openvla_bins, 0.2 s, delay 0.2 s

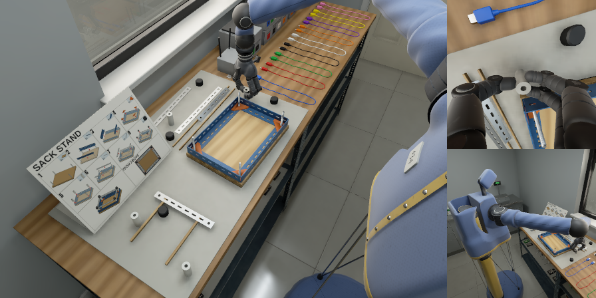R 103 -250 1430, 7 68 72, 63 53 -57, 13, tips 0 -20 158, 15 15 159, -15 16 160. Base. Camera 987, -2 -64 -77

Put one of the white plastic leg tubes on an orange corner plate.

127 121 119 128 128 128 0 128 128 128 128 128 128 128 128 128 128 128 128
